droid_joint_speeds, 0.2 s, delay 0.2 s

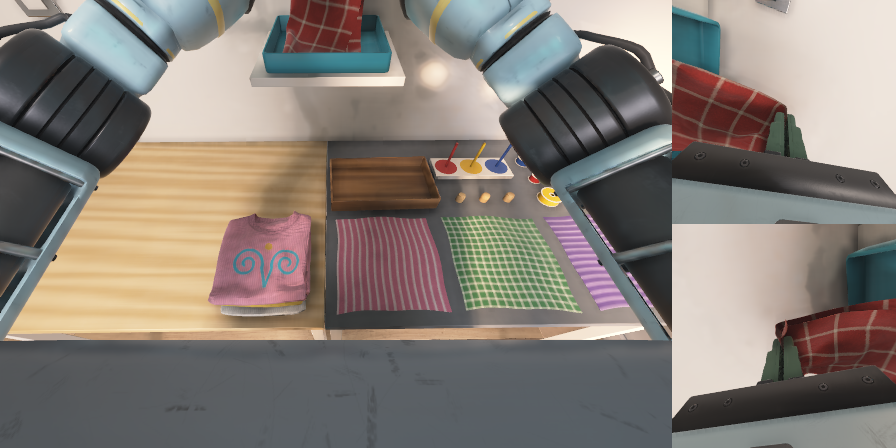R joints 115 1 -53 48 18 -49 -42, 816 -41 499, 98 13 -15, -17 12 -98, 3. L joints 118 4 -59 49 23 -50 -40, 819 62 500, 98 -11 -17, 18 10 98, 3. Torso joints 435. Base. Head 0 55. Camera 171 0 535, 57 0 -82, 0 -100 0

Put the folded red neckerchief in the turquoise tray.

[0.05, -0.12, -0.01, -0.35, -0.11, 0.28, 0.06, 1.00, 0.05, -0.17, 0.00, -0.44, -0.04, 0.35, -0.04, 1.00, 0.000, 0.000, 0.000, 0.00, 0.00, 0.00]
